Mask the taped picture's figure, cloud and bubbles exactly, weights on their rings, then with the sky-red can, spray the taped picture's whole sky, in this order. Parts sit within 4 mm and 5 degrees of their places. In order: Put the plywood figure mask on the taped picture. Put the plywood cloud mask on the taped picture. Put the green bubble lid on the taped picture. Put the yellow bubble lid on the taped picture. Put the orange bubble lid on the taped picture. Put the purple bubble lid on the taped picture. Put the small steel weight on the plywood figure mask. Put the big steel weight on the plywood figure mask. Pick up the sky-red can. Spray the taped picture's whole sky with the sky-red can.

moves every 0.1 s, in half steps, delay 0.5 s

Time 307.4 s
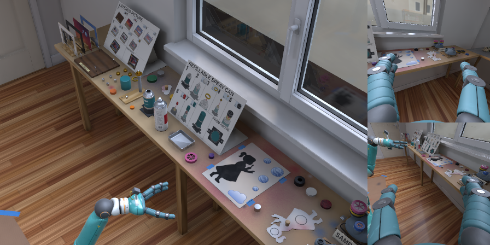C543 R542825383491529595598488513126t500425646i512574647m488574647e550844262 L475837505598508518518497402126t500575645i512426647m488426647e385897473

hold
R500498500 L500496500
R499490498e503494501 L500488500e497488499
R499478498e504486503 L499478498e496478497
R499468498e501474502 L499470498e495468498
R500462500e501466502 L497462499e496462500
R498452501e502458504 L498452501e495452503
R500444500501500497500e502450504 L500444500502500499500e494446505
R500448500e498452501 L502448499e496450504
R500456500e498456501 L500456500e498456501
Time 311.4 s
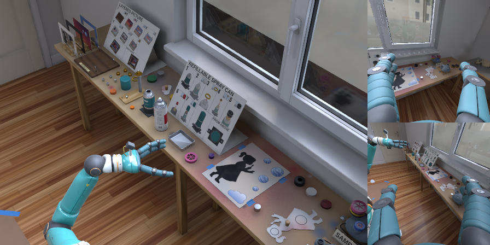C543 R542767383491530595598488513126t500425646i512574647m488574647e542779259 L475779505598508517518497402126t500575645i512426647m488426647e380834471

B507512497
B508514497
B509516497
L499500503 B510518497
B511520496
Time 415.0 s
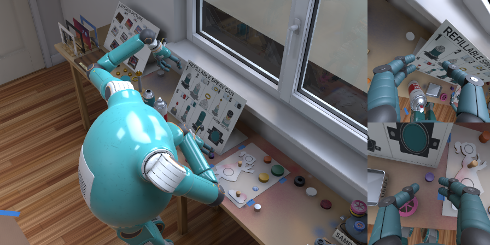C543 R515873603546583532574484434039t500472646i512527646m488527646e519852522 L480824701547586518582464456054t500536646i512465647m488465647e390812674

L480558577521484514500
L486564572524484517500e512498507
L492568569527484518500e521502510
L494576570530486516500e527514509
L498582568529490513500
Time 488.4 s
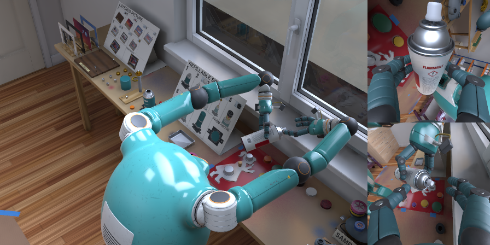C543 R603815577430549552565512575075t500453646i512546647m488544647e587789497 L578827581500572431492431428059t500538645i512463647m488462647e506793602

R499496471501530497500e533550390 L446488495499500498500
R498498470501532497500e524538395 L446474504489498492500
R498496470501534497500 L456456515478494482500
R498500470501536497500 L464446527471494478500
R499496471501536497500 L469436533471494477500
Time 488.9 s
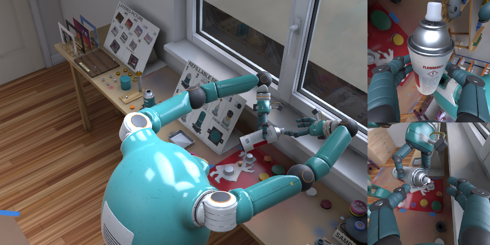C543 R604816576434550556569512571075t500453646i512546647m488545646e591795489 L575828580500572431493431428059t500538645i512463647m488462647e503795605

R499498471501534497500 L470444535472492476500e442512527
R500500473501534497500 L469460537474490475500
R498498474501536497500 L468480538478488473500
R499498476501536497500 L468496538482484473500
R501498475499536498500 L466508539482482473500
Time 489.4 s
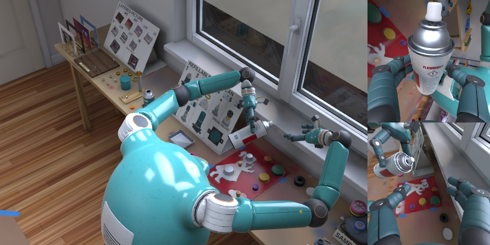C543 R604815568456552573588509546075t500453646i512546647m488545646e597805461 L563819582510562422487424437059t500538645i512463647m488462647e486801616

R499498476499536498500 L462512541482480473500
R499500476501536497500e497472457 L457516548488478475500
R500500473501534497500e496476464 L451516553495476476500
R500498473498534496500 L445516556497476477500
R502500472498536496500 L442518558497474477500
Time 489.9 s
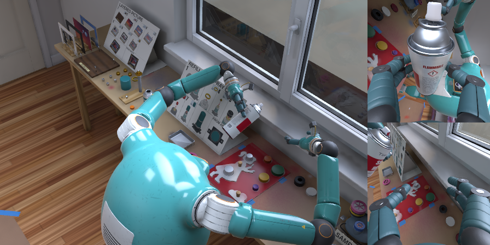C543 R605815561484552584599506514075t500453646i512546647m488545646e597804442 L555810592531540414473417452059t500538645i512463647m488462647e468809622

R502498472501538497500 L440518559500472478500
R502498472501536497500 L437516558504472480500
R503498474501534497500 L431516559507472483500
R503498479501530497500 L427518561510470484500
R502498486499522498500 L424518562513470485500
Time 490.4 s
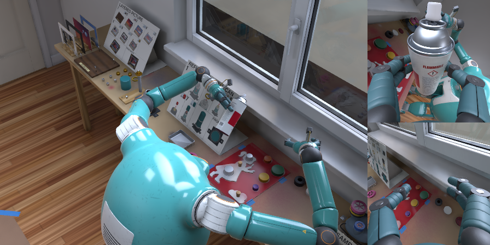C543 R606814554514553584598503482075t500453646i512546647m488545646e596798432 L544814606557522421463421452059t500538645i512463647m488462647e445820621

R500498491499512498500 L422516559515470486500e417506463
R502500495500506500500 L419516558520470490500
L418516554521472494500
L417514552522472496500
L415516553523472497500
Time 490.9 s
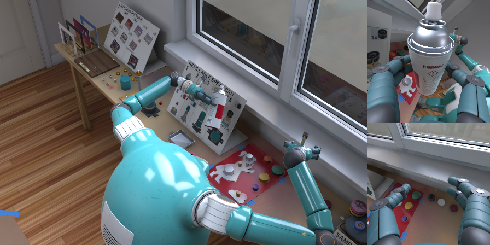C543 R607814547540552575588501452075t500453646i512546647m488545646e595801431 L526819623579514440465430437059t500538645i512463647m488462647e421826615

L418516550524474499500
L424514544526478503500
L435516535526480507500
L444518528528478506500e462494463
L448530526526482507500
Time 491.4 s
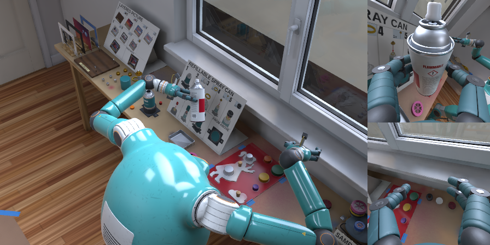C543 R608814546545552572585500447075t500453646i512546647m488545646e596801432 L504824639593515467479447418059t500538645i512463647m488462647e400827604

L444544528525486510500
L441562529521488512500
L441572529521488510500
L443578528518490509500
L448578526515492508500
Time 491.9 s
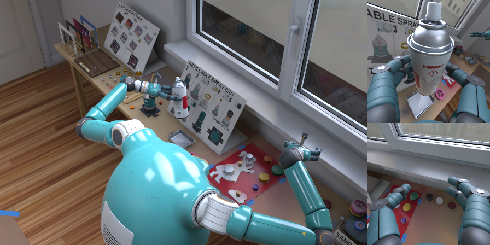C543 R608814546545552572585500447075t500453646i512546647m488545646e596801432 L485829650597523493500468405059t500538645i512463647m488462647e388826593

L459564520512494507500
L472546512510496506500
L481530507506498504500
L489518505504498503500
L496506502
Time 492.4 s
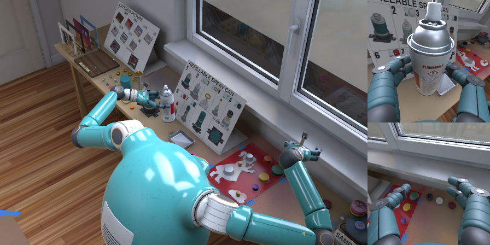C543 R608814546545552572585500447075t500453646i512546647m488545646e595801432 L469846658594532509514489402059t500538645i512463647m488462647e384831584

L500500500
hold
hold
hold
hold
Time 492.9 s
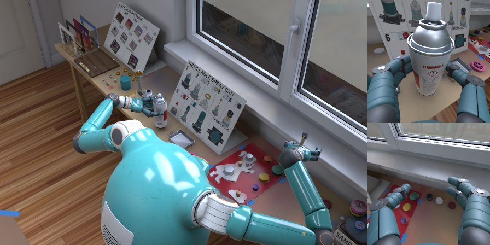C543 R608814546545552572585500447075t500453646i512546647m488545646e595801432 L462858662592536515517498402059t500538645i512463647m488462647e386835581

L500508500501500497500
L500518500503500496500
L500520500
L500516500
L500514500
L500510500
L500504500
L502502499t500473493i500522495m500522495
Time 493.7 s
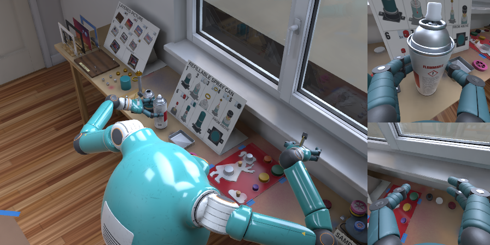C543 R608814546545552572585500447075t500453646i512546647m488545646e595801432 L462861662592535516518498402059t500538645i512463647m488462647e387837581

Lt500491499i500508499m500508499
Lt500501500i500499500m500499500
Lt500502500i500498500m500498500
Lt500502500i500497500m500497500
Lt500503500i500496500m500496500
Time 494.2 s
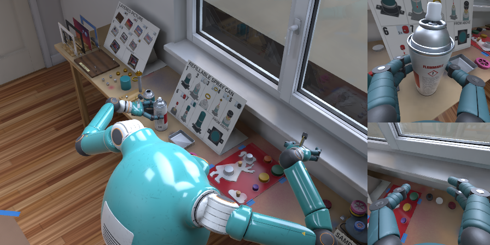C543 R608814546545552572585500447075t500453646i512546647m488545646e595801432 L462864662593534516518499402059t500538645i512463647m488462647e388838581

Lt500511500i500488500m500489500
hold
Lt500507500
Lt500502500
hold
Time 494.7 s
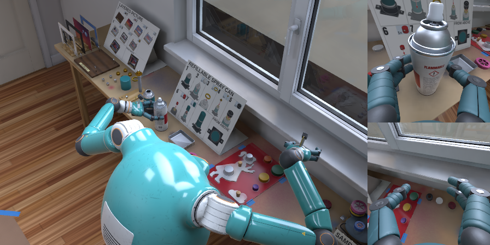C543 R608814546545552572585500447075t500453646i512546647m488545646e595801432 L462864662593534516518499402065t500542645i512461647m488460647e388838581

hold
hold
L487496497t500504500i500495500m500495500
L476492496
L461486493e477484489
L446478491
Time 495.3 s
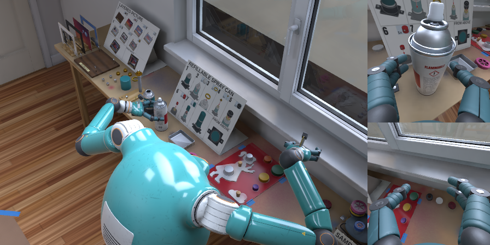C543 R608814546545552572585500447075t500453646i512546647m488545646e595801432 L462864662592534516518499402086t500552646i512449647m488449647e388838581

L438470488t500501500
L439462490499500498500
L441458489
L446454491
L458460492
L469470495
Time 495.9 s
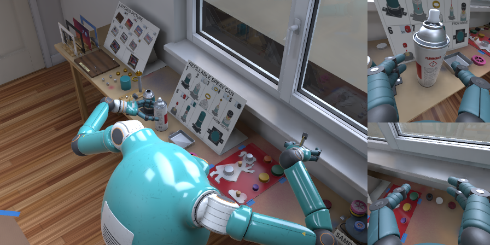C543 R608814546545553572585500447075t500453646i512546647m488545646e596802432 L454861661592535516518499402094t500556646i512445647m488445647e384836578

L481480498
L488490499
L495496498
hold
L500500500
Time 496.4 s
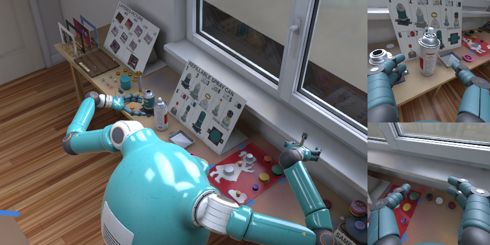C543 R608814546545552572585500447075t500453646i512546647m488545646e596801432 L439850658593534516518498402095t500556646i512445647m488445647e377829574

hold
hold
hold
hold
hold
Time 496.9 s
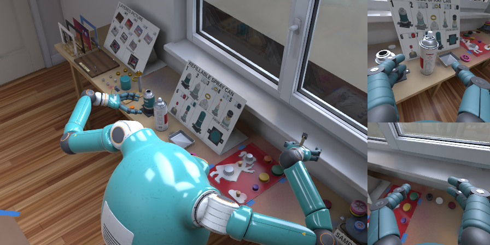C543 R608814546545552572585500447075t500453646i512546647m488545646e596801432 L436847658593534516518498402095t500556646i512445647m488445647e376828574

hold
hold
hold
hold
hold
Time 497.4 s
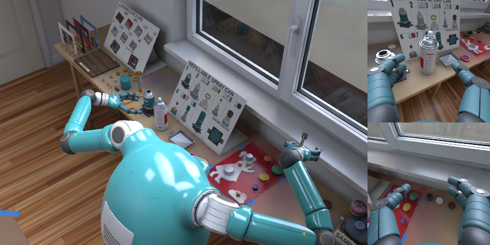C543 R608814546545552572585500447075t500453646i512546647m488545646e596801432 L436847658593534516518498402095t500556646i512445647m488445647e376828574

hold
hold
hold
hold
hold
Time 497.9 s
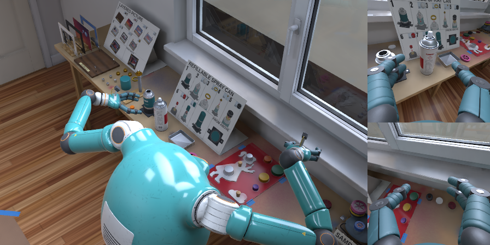C543 R608814546545552572585500447075t500453646i512546647m488545646e596801432 L436847658593534516518498402095t500556646i512445647m488445647e376828574

done
